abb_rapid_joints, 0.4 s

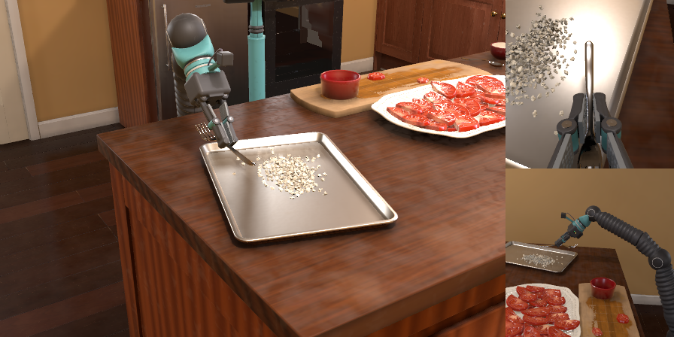R joints -19 17 55 18 67 146, 666 279 976, 51 48 -72, 76 -64 12, 6. Torso joints 140. Camera 1744 610 1446, -87 -23 -43, -25 97 -1
MoveAbsJ [-19.1,17.3,54.7,17.9,67.2,145.7], vmax, fine, tool0;
g_MoveTo 6.4;
Set_torso [140.5];

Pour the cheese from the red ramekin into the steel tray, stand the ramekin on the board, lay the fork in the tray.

MoveAbsJ [-26.1,26.4,41.9,3.7,66.9,165.2], vmax, fine, tool0;
g_MoveTo 0.0;
